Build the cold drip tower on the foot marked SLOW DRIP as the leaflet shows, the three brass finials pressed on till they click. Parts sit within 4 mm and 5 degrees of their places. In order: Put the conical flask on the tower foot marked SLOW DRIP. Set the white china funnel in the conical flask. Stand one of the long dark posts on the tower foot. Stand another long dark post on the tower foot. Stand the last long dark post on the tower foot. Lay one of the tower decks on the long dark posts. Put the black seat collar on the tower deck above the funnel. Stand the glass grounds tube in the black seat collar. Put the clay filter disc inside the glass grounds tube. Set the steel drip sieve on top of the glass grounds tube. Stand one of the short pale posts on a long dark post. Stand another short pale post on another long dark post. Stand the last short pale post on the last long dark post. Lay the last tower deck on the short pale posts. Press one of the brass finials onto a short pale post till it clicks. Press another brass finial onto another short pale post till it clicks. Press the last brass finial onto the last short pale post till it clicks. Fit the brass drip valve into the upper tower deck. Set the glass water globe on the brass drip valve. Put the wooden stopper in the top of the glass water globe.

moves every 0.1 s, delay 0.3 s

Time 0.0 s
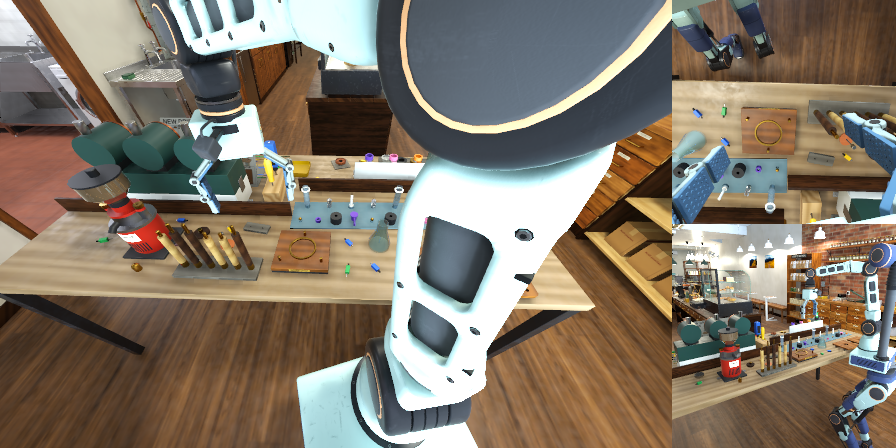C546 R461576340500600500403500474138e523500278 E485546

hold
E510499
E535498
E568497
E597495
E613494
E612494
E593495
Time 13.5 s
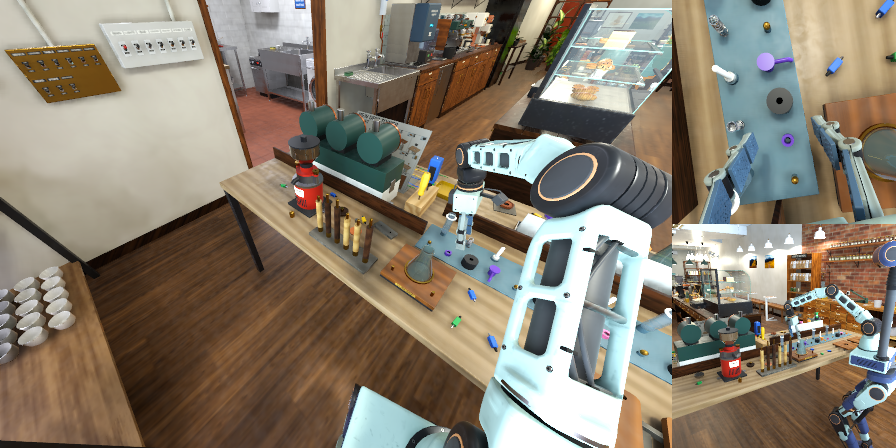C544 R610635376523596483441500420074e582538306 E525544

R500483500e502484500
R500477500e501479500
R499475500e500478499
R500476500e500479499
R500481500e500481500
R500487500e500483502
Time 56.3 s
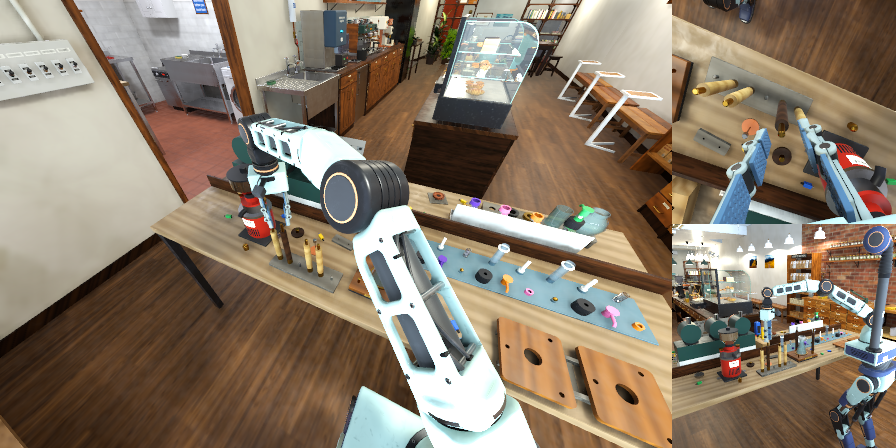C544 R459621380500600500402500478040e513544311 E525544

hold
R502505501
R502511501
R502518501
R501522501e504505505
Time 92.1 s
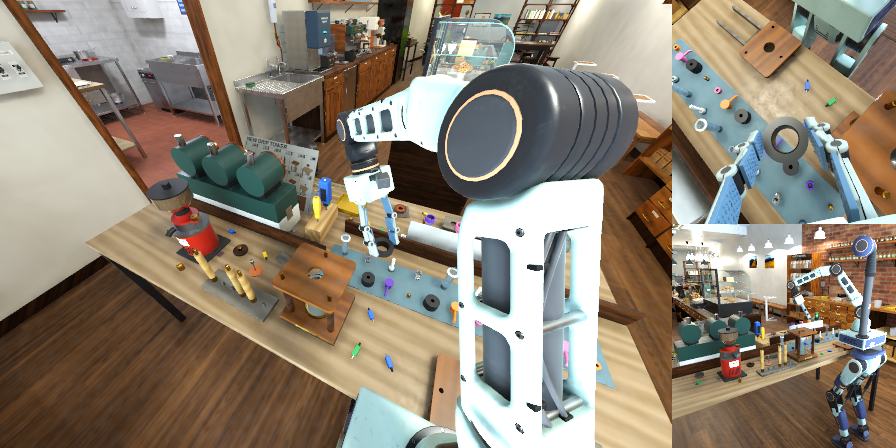C544 R531605344527587458415501448056e540517294 E525544

R450512491500517501500
R453513494500516501500
R457512495500514501500
R467510497500511500500
R478507499501507500500
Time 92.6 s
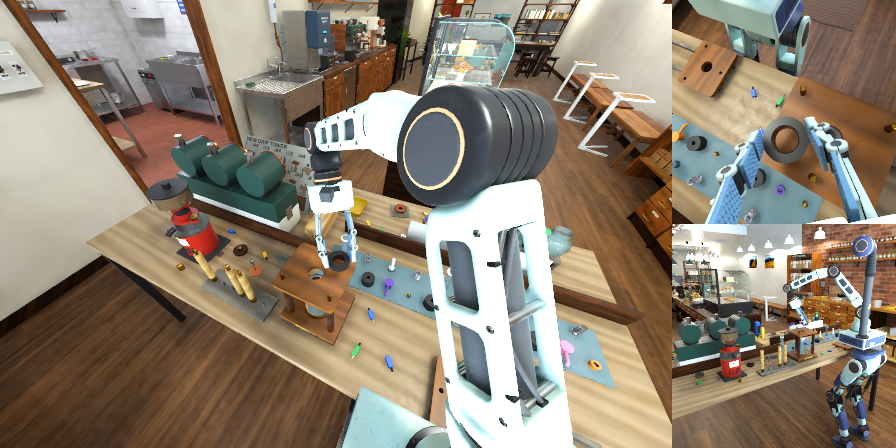C544 R504611337512586451403500477056e532520297 E525544

R490503500500504501500
hold
hold
hold
R500500500
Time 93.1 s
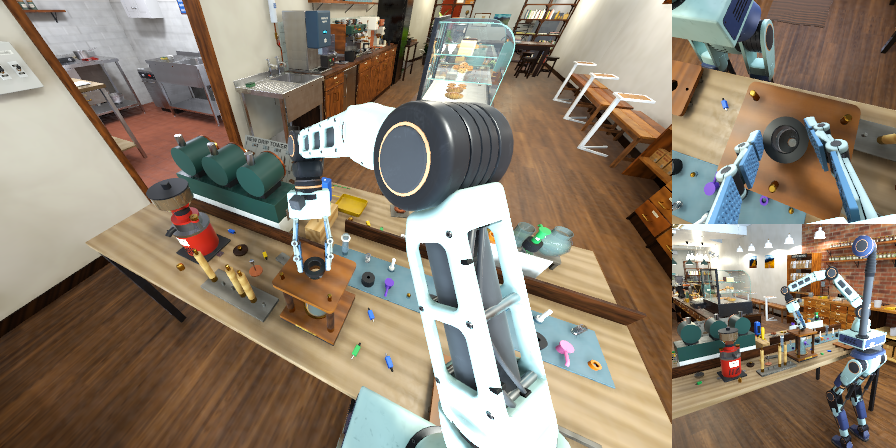C544 R490615336504586450400500492056e528524299 E525544

R500502500
R500505500
R500506500
R500505500
R500505500
R500505500501500500500
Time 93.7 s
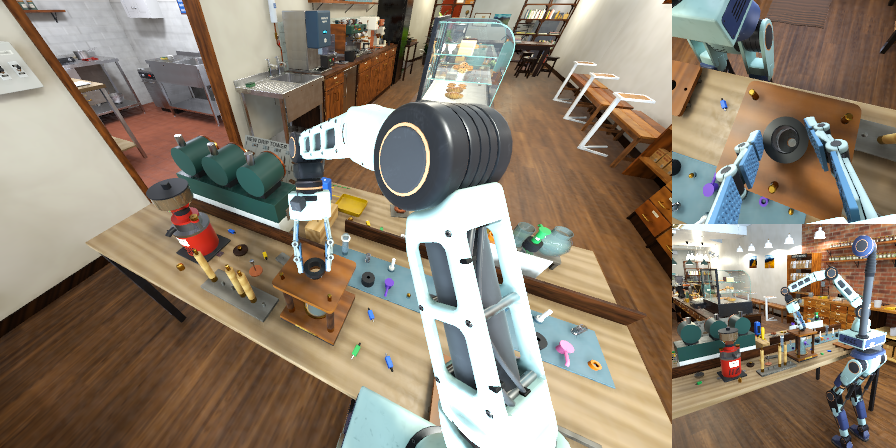C544 R490616336504586450400500492056e528524299 E525544

R500506500
R500505500
R500505500
R500505500
hold
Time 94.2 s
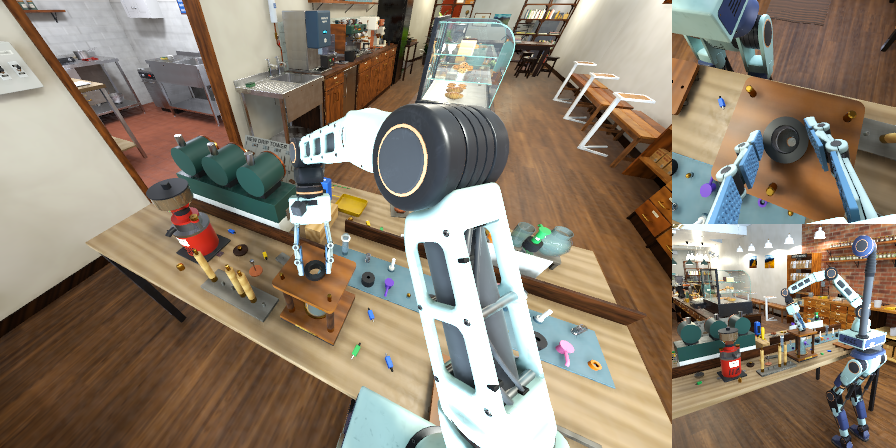C544 R490619336504587450400500492056e527524300 E525544

R500501500
hold
hold
R500501500500500500513
hold
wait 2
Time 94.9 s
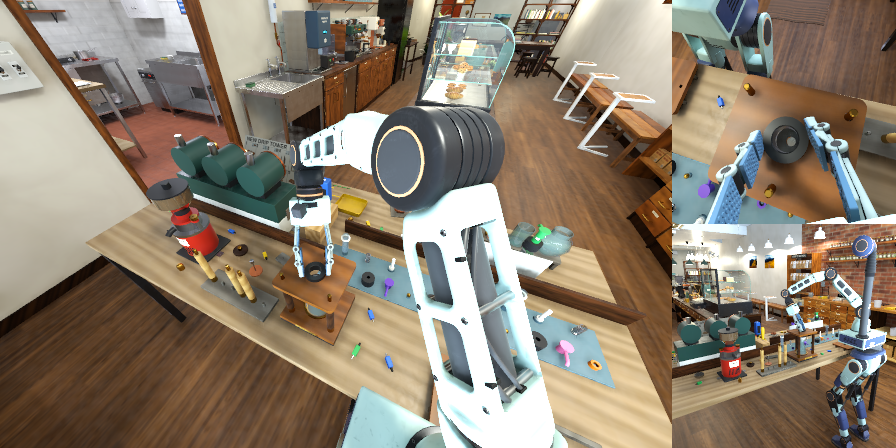C544 R490621336504587450400500492056e527525301 E525544

R500496502
R499490505
R501485508
R505481509500501500500
R516483506500505500506
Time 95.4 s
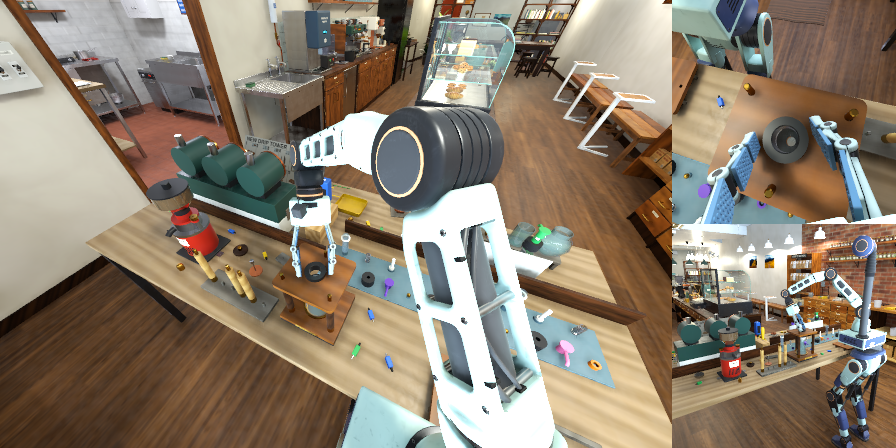C544 R490620336504587450400500492070e527525301 E525544

R531490498500510500500
R542498491500513500500
R548501488500514500500
R549503487499514500500
R550504487499514500500
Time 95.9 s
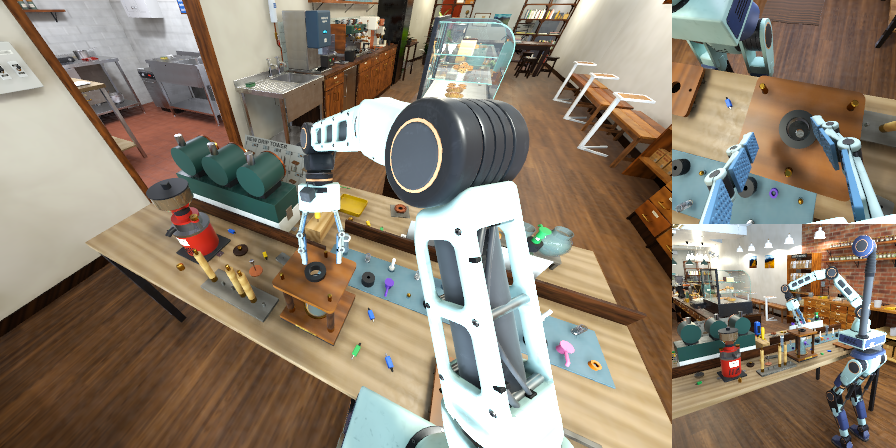C544 R497612339500587450400500499076e532522298 E525544

R550504487500515500500
R550504487500515499500
R550505486500514499500
R550505487500514500500
R550504487500514500500
